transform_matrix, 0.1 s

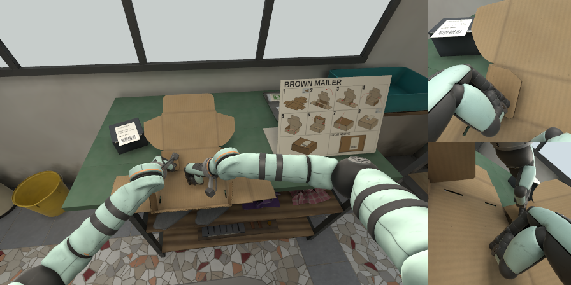R 464 29 853, -2 20 -98, 64 76 14, 0, tips 18 37 68, 14 42 105, 5 36 63. L 524 85 881, 35 -55 -76, -76 -64 12, 0, tips 18 -37 67, 14 -41 105, 5 -37 63. Base. Head -6 41. Camera 117 -11 1412, 69 -8 -72, -11 -99 1
right matrix: -0.768 0.640 -0.020 0.464 0.624 0.755 0.200 0.029 0.144 0.141 -0.980 0.853; gripper: 0.000; thumb: 0.018 0.037 0.068; index: 0.014 0.042 0.105; middle: 0.005 0.036 0.063
left matrix: 0.553 -0.757 0.349 0.524 -0.532 -0.643 -0.552 0.085 0.642 0.119 -0.757 0.881; gripper: 0.000; thumb: 0.018 -0.037 0.067; index: 0.014 -0.041 0.105; middle: 0.005 -0.037 0.063
base: 0.000 0.000 0.000
head: -0.108 0.722

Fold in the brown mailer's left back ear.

right matrix: -0.766 0.642 -0.024 0.466 0.627 0.755 0.194 0.029 0.143 0.133 -0.981 0.846; thumb: 0.018 0.037 0.067; index: 0.012 0.056 0.107; middle: 0.006 0.035 0.062
left matrix: 0.513 -0.812 0.280 0.519 -0.538 -0.557 -0.632 0.094 0.669 0.174 -0.723 0.887; thumb: 0.019 -0.038 0.068; index: 0.014 -0.042 0.105
